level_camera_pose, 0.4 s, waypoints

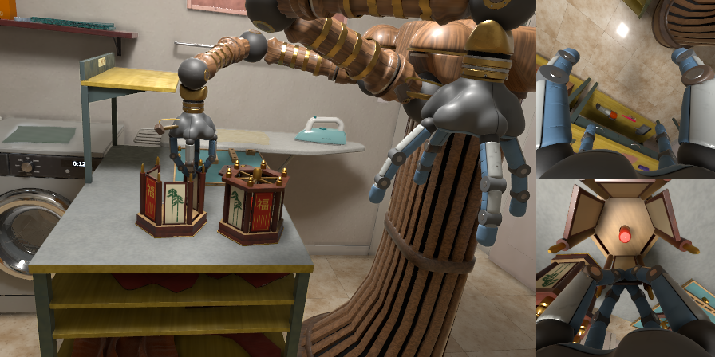R -180 396 1127, 3 100 4, -2 -4 100, 7, tips 0 -14 177, 12 -2 176, -2 13 177, -13 1 177. L 297 204 569, 0 100 0, -2 0 100, 195, tips 0 110 179, 110 0 179, 0 -110 179, -110 0 179. Base. Camera 544, 3 33 94, 99 -10 0
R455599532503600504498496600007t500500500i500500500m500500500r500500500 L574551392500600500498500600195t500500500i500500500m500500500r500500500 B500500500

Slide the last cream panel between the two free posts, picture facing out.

R455599532503600504498496600013t500497499i504500499m501503500r496500500
